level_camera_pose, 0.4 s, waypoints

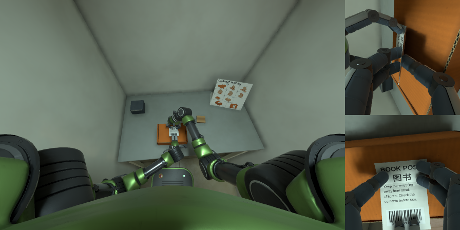R 10 869 386, 0 100 0, 100 0 4, 39, tips 0 -29 145, 12 27 147, -12 27 147. L 13 849 303, -3 46 89, 2 89 -46, 0, tips 0 4 145, 12 -7 147, -12 -7 146. Base. Head 0 60. Camera 1744, 0 87 50, 100 0 0
R502717347500600500600500504039t500500500i500500500m500500500 L503712326497546589502589454000t500500500i500500500m500500500 B500500500 E500500

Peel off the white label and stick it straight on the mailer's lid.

R503718343500600500600500504040t500499500 L503714327497564577503577436000t500477486i500523488m500521488
